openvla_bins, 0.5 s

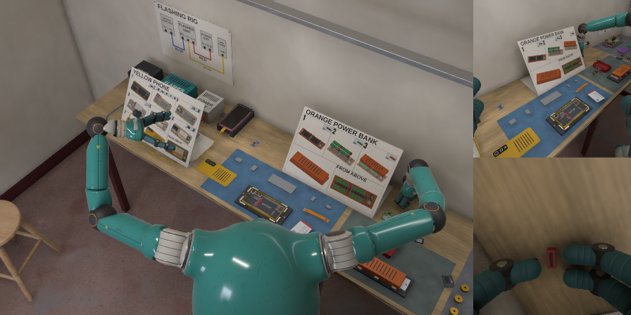R 685 178 1946, 13 59 80, -84 49 -23, 18, tips 0 -18 129, 12 17 130, -12 17 130. L -232 -90 1666, 94 3 33, 19 76 -62, 126, tips 0 75 145, 12 -74 147, -12 -74 147. Base. Camera 1609, -3 -66 -75

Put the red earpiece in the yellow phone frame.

128 132 132 128 128 128 36 128 128 128 128 128 128 128 128 128 128 128 128 128 128 128 255 128 128 128 128 128 128 128 128 128 128 128 128
